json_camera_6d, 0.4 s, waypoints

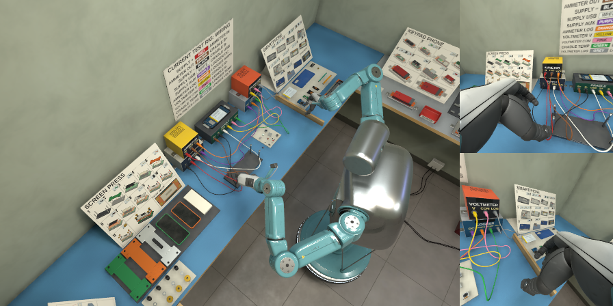R 405 -236 1646, -33 46 83, 16 -83 53, 33, tips 15 14 124, 15 80 126, 6 44 74. L 74 105 1406, 4 -5 100, 100 6 -4, 32, tips 15 -14 125, 15 -79 125, 6 -43 74. Base. Camera 1474, -1 -53 -85
{"right": {"position": [0.405, -0.236, 1.646], "rotation": [-0.930, -0.307, -0.201, 0.161, -0.834, 0.527], "gripper": 0.033, "thumb": [0.015, 0.014, 0.124], "index": [0.015, 0.080, 0.126], "middle": [0.006, 0.044, 0.074]}, "left": {"position": [0.074, 0.105, 1.406], "rotation": [0.062, -0.997, -0.052, 0.997, 0.064, -0.042], "gripper": 0.032, "thumb": [0.015, -0.014, 0.125], "index": [0.015, -0.079, 0.125], "middle": [0.006, -0.043, 0.074]}, "base": [0.000, 0.000, 0.000]}

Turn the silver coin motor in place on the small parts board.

{"done": true}
